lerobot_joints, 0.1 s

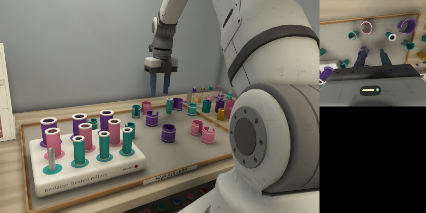R joints 28 44 82 0 54 -17, 611 -298 118, 0 0 -100, -19 -98 0, 42. Torso joints 512. Camera -19 276 376, 69 -63 -35, -66 -75 7
{"j1.pos": 28.3, "j2.pos": 43.6, "j3.pos": 82.1, "j4.pos": -0.2, "j5.pos": 54.3, "j6.pos": -17.2, "grip.pos": 38, "t1.pos": 512.4}

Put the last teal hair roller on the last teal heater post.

{"j1.pos": 31.6, "j2.pos": 49.1, "j3.pos": 73.3, "j4.pos": -0.4, "j5.pos": 57.3, "j6.pos": -20.3, "grip.pos": 38, "t1.pos": 512.4}
